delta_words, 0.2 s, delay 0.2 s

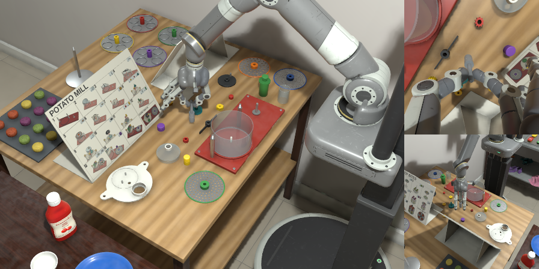R -41 1256 1376, -8 100 0, -100 -8 -3, 5, tips 0 -17 175, 30 103 173, 0 11 177, -30 103 173. Camera 1373, 0 72 69, 100 0 0

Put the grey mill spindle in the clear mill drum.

R left 1 up 5 tipaway 0 close 5t500508497i500495503m500487494r500491503
